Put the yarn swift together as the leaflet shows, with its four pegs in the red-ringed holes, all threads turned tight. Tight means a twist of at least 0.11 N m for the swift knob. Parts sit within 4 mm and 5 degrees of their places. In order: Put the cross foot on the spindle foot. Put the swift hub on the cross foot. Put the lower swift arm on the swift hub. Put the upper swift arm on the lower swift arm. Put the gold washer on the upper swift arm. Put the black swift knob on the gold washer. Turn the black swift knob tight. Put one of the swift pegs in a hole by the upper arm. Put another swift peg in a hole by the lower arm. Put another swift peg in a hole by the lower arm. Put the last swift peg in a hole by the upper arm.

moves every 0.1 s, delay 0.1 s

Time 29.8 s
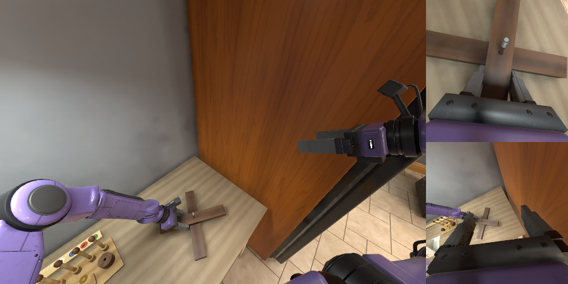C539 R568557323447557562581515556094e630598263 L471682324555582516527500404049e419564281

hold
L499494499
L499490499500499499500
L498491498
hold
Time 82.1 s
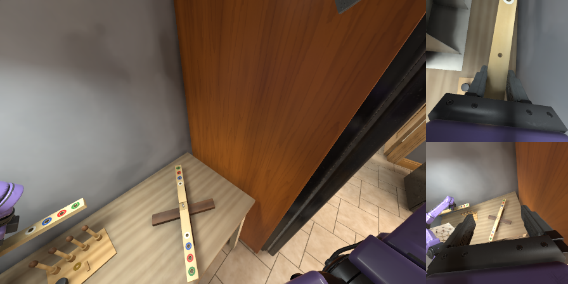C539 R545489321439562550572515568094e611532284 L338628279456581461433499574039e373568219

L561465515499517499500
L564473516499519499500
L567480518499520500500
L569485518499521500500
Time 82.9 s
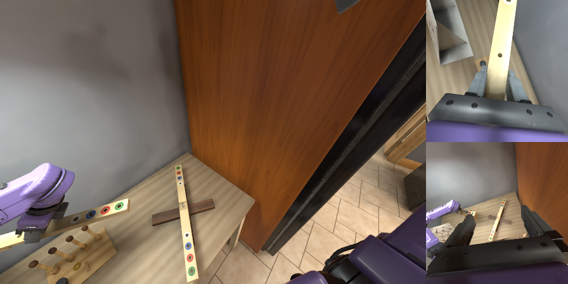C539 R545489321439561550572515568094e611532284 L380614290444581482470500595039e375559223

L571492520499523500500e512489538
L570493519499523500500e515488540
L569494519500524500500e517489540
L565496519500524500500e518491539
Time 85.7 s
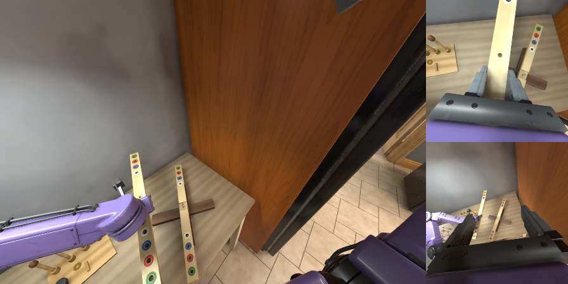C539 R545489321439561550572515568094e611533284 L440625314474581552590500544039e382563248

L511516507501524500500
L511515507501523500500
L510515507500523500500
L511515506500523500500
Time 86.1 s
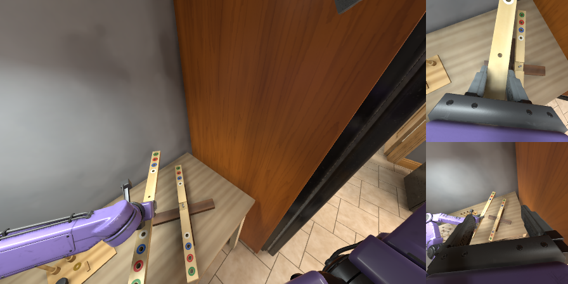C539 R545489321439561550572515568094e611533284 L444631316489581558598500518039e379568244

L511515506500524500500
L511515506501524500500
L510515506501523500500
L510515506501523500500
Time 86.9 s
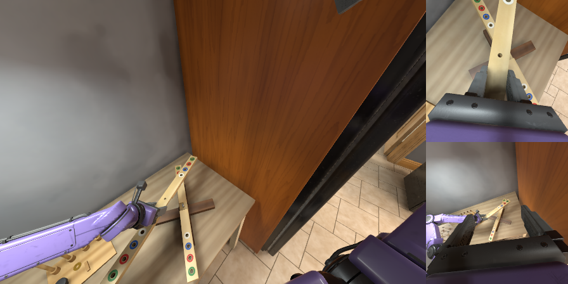C539 R545489321439561550572515568094e611533284 L451641320521581554593501463039e377573240

L510515505500524499500
L510515505500524499500
L510515505501523500500
L510515504501523500500
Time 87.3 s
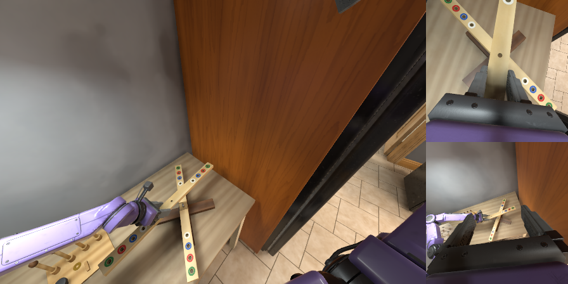C539 R545489321439561550572515568094e611532284 L455647322536581545579500438039e377574241

L509515504501523500500
L509515504501523500500
L509515504501523500500
L508515504501523500500
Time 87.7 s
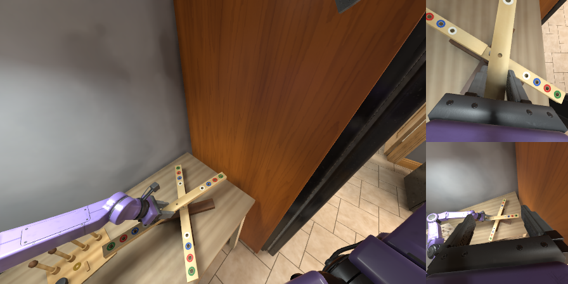C539 R545489321439561550572515568094e611532284 L458652323547581534559500419039e379575246

L508515503500523500500
L507513503500521500500
L506510503501517499500
L504507502501511499500
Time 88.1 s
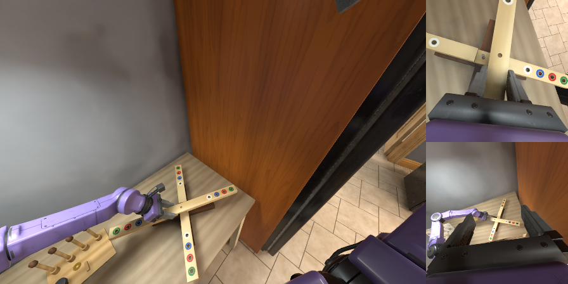C539 R545489321439561550572515568094e611532284 L460657324554582521536500407039e382579251

hold
L501501500
hold
hold
L500499499500501499500
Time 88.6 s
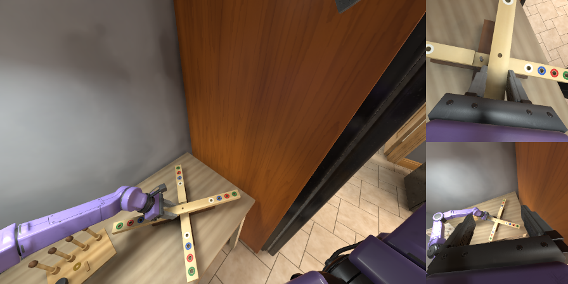C539 R545489321439561550572515568094e611532284 L461659325556581517530500404039e384581254

hold
hold
hold
L497502509
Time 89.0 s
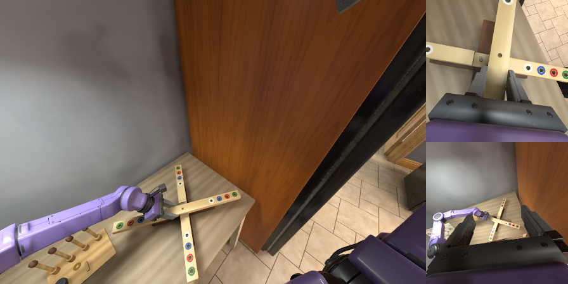C539 R545489321439561550572515568094e611532284 L461659325556581517529500404039e384581253

L495504519501500499500
L493507526501501498500
L493510526
L493512521
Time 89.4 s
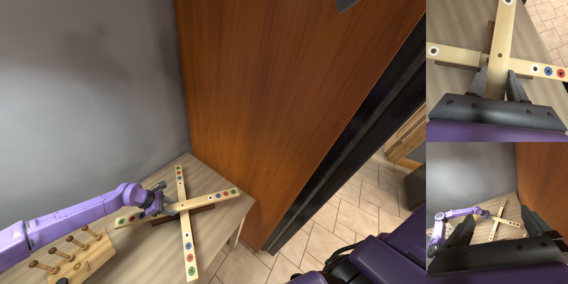C539 R545489321439561550572515568094e611532284 L460660330557580516528500404039e385583256

L495513514501500499500
L497512508
L499511503
L499510501
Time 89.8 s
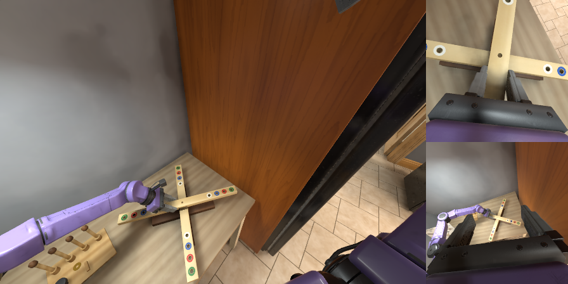C539 R545489321439561550572515568094e611532284 L458665335558580517527500404039e388587259

L500509500
L500506500
hold
hold
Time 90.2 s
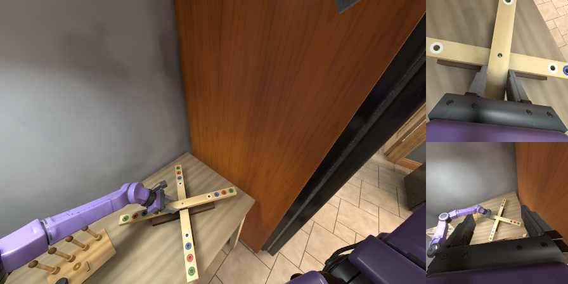C539 R545489321439561550572515568094e611532284 L458668335558580517527500404039e389589259

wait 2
L500500499
L500502499
L500504499
L500506500
L501507501
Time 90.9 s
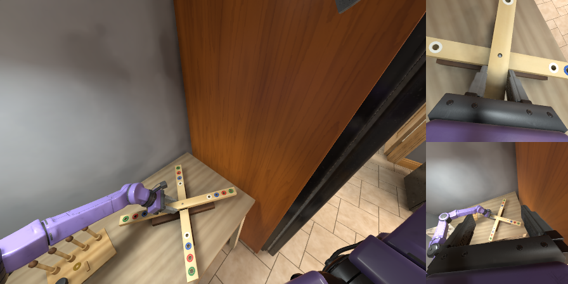C539 R545489321439561550572515568094e611532284 L458669335558580517528500404039e389589259

L501507501
hold
L500502500
hold
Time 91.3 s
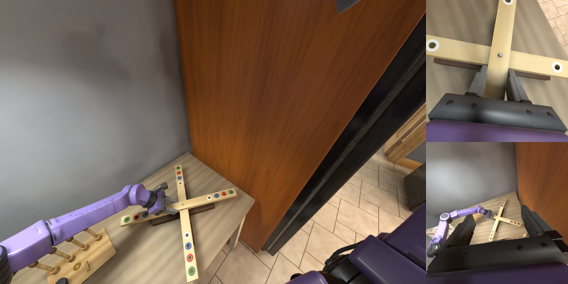C539 R545489321439561550572515568094e611532284 L458671335558580517527500404039e390591260

L499501499
hold
L499501498
L499501498499500500500
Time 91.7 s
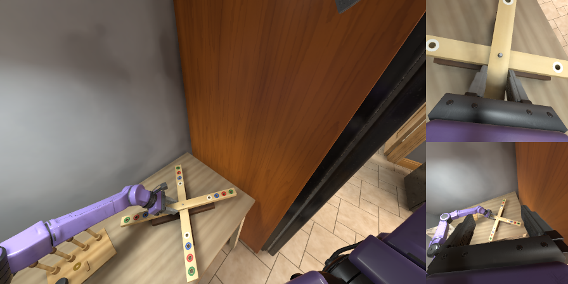C539 R545489321439561550572515568094e610532284 L458671335559579517528500404039e390591259

L499501497
L499500498
hold
L500500499
L500501500
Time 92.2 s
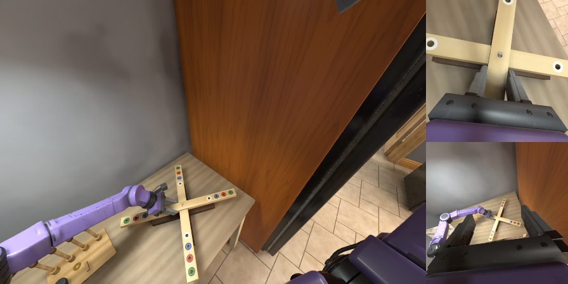C539 R545489321439561550572515568094e611532283 L458672335558580517528500404039e390591259

hold
hold
hold
hold
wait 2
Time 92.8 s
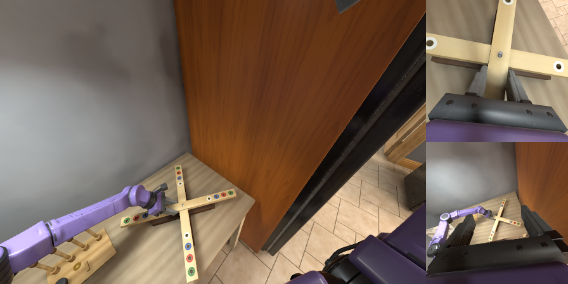C539 R545489321439561550572515568094e611532284 L458672335558580516528500404039e390591260

L500498499
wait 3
L500502499
L501504499500500500516
L501505499
hold
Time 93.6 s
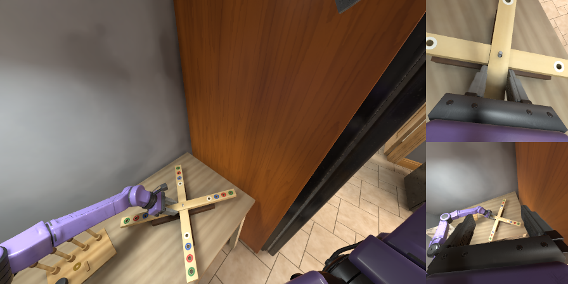C539 R545489321439561550572515568094e611532284 L458673335558580516528500404043e390591259

hold
L499498500
L495485498
L488471496
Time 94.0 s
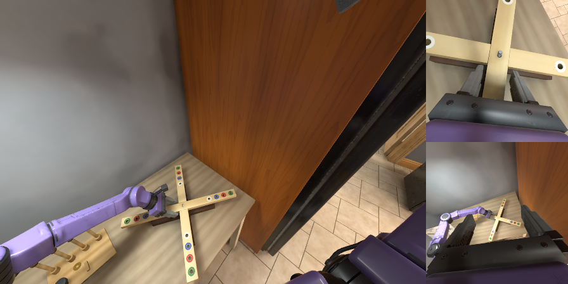C539 R545489321439561550572515568094e611532284 L458673335558580516528500404055e390592260

L477460493500497501500
L468458489500493502500
L464469487499487503500
L466482486498482504500
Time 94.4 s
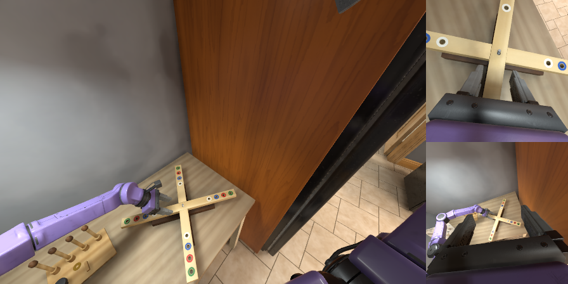C539 R545489321439561550572515568094e610532284 L452663333557580518530500405055e385585254

L469494486497478505500
L470499486496477505497
L471501486496476505500
L470502485496476505500
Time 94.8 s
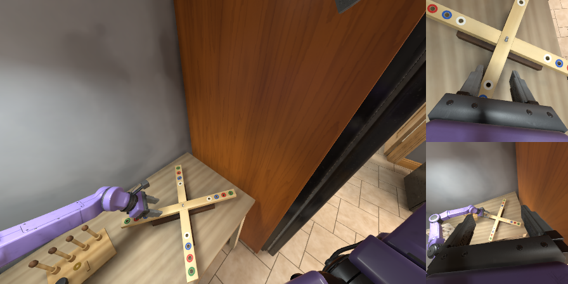C539 R545489321439561550572515568094e611532284 L441658328547583528551500414052e379579245

L471502485496476505500
L470502484496476505500
L471502485495476504500
L471502484495476504497
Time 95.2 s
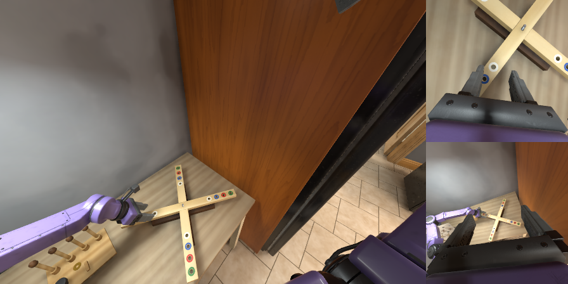C539 R545489321439561550572515568094e611532284 L431659323534587535572500431052e376576237

L471502484494476504500
L470501484494476504500
L470501483494476503500
L471501483494476502500
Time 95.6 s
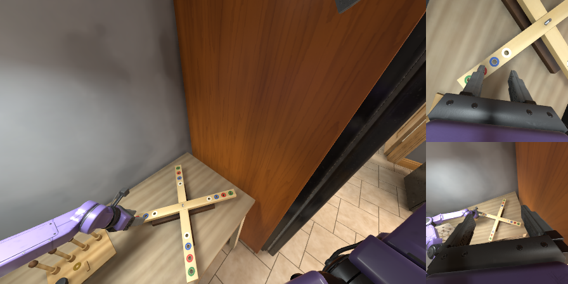C539 R545489321439561550572515568094e611532284 L422660318520590538588500453049e374574231

L471502483494476502500
L471502483494476502497
L471502483493476502500
L471502482493476501500
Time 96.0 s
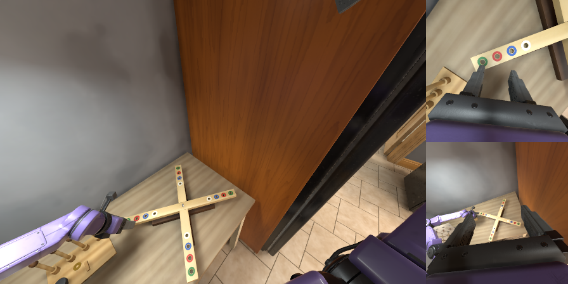C539 R545489321439561550572515568094e611532284 L412660313508593536598500479048e373574225

L472501482493476500500
L472501482493476500500
L472501482493476500500
L472502482493476500500
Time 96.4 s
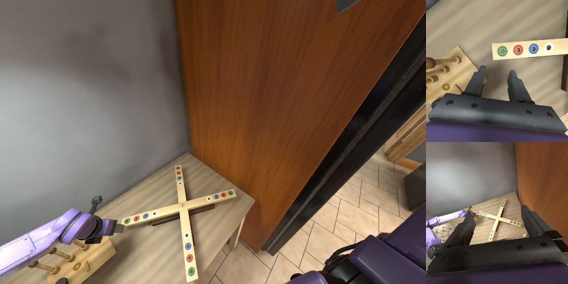C539 R545489321439561550572515568094e611532284 L403660307499596529600499506046e372574220

L472502482494476499497
L473501482494476499500
L473501481494476498500
L473501481494476498500
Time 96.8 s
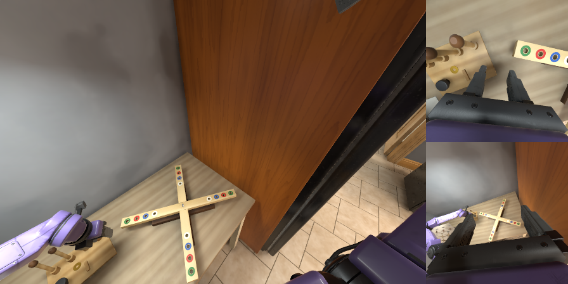C539 R545489321439561550572515568094e611532284 L394661301493597521594499533043e372574216

L474502481494476497500
L474501482494476497500
L474501482495476496500
L474501482495476496497
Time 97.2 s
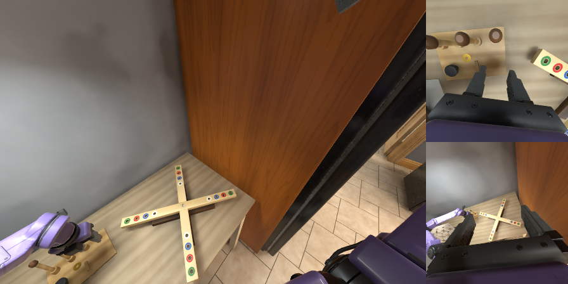C539 R545489321439561550572515568094e611532284 L385661295491599513582500558043e372575212

L474501482495476496500
L474501482495477496500
L475501482496477495500
L475502483496477495500
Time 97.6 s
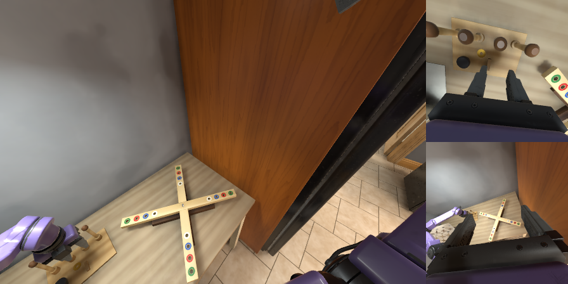C539 R545489321439561550572515568094e611532284 L376662289494600505563500578040e372576208

L477508484497478495500
L480514486497481496500
L486524490498487497500
L492528495499493499500
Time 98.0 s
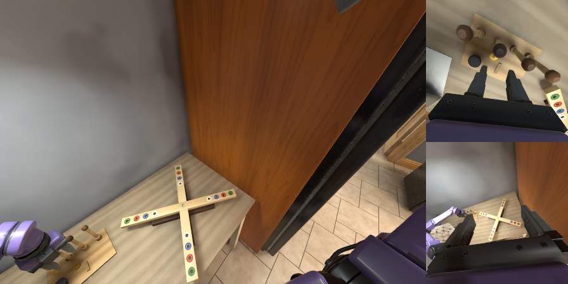C539 R545489321439561550572515568094e611532284 L369664283499600501542500591040e372577205

L497523498
L500513500
hold
hold
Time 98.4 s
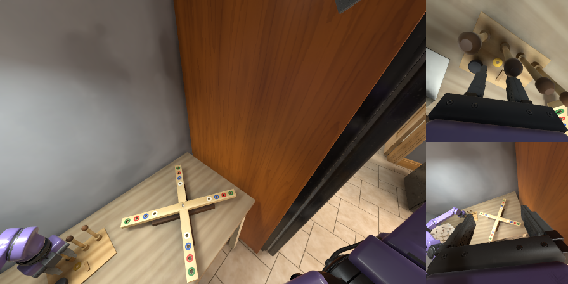C539 R545489321439561550572515568094e611532284 L367671282500600500536500593040e372577208

hold
hold
L499501500500496500496
L498502500500492500495
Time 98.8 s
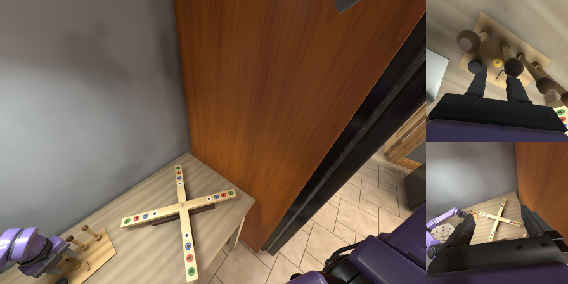C539 R545489321439561550572515568094e611532284 L367671282500600500536500593040e372577208

L498507499500489500500
L498513499501490500500
L498518499
L499522500
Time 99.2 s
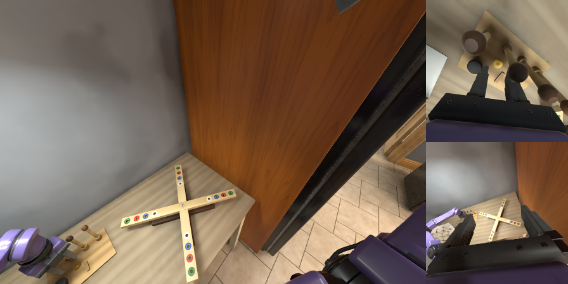C539 R545489321439561550572515568094e611532284 L366673282500600500527500596035e372578209

L500523500500499500500
L500523500
L500521500
L500519500
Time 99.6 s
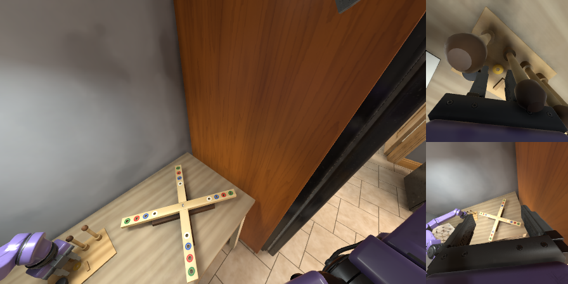C539 R545489321439561550572515568094e611532284 L366681282500600500524500597035e372578212

L500515500e501506505
L500510500
L500506500
hold
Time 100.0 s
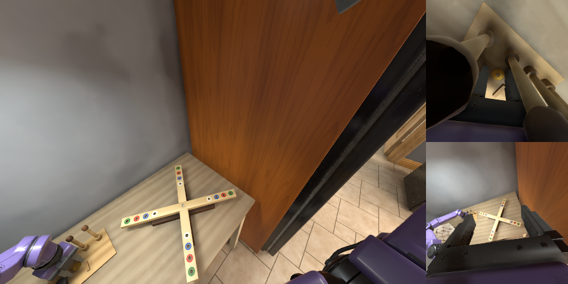C539 R545489321439561550572515568094e611533284 L366686282500600500524500597035e372580215

hold
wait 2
L500500500
L500499500500500499464
hold
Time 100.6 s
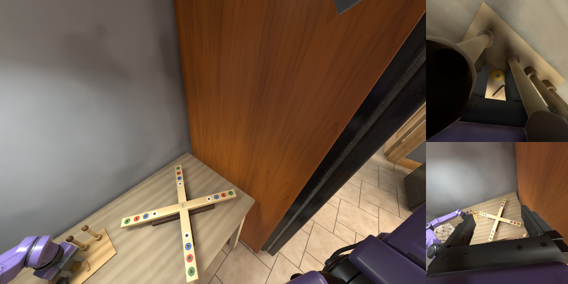C539 R545489321439561550572515568094e611533284 L366687282500600500524500597035e372581216

hold
hold
L500498500
L500488500
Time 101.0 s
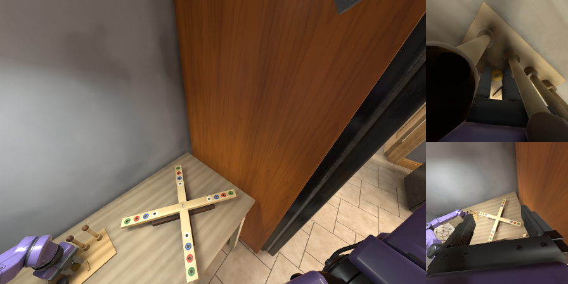C539 R545489321439561550572515568094e611533284 L366687282501600500524500597024e372581215

L500477500
L500466500
L500462499
L501463500
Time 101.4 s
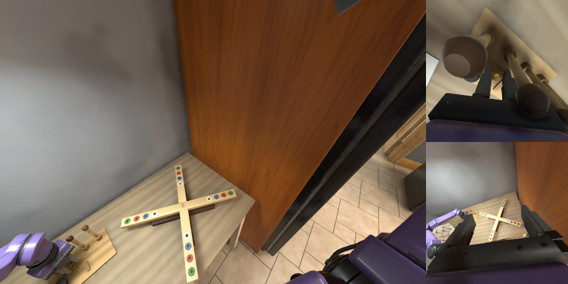C539 R545489321439561550572515568094e611533284 L366679282500600501524499597024e372579212

L501469500
L501480500
hold
hold
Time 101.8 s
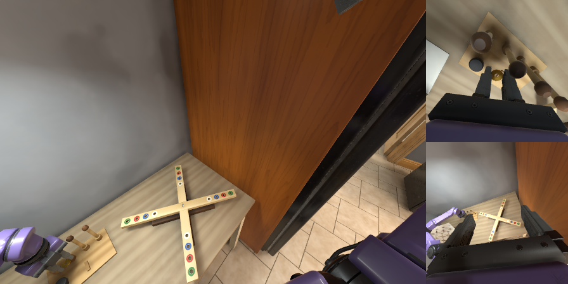C539 R545489321439561550572515568094e611533284 L366670282500600500524500597024e372578207

hold
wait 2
L513498507500502500500
L528496515500503500500
L544494525500505500500
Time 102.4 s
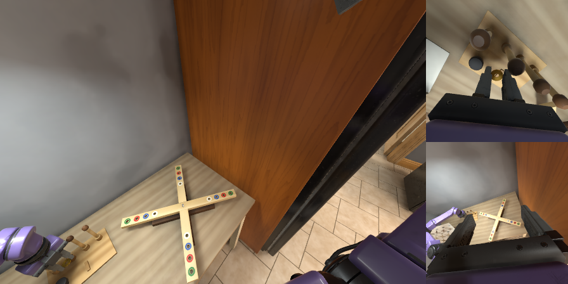C539 R545489321439561550572515568094e611533284 L368669283501600500525500597024e372578207

L554493530500506500500
L560492532500507500500
L563492532500507500500
L564492531500507500500
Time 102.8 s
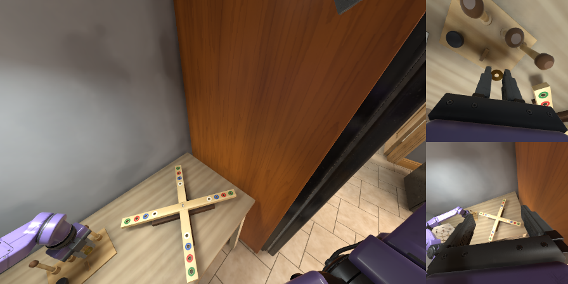C539 R545489321439561550572515568094e611533284 L385667292500600500531500595024e372576216

L565492530500507500500
L566492529500507499500
L566493528500507499500
L566493527500507499500
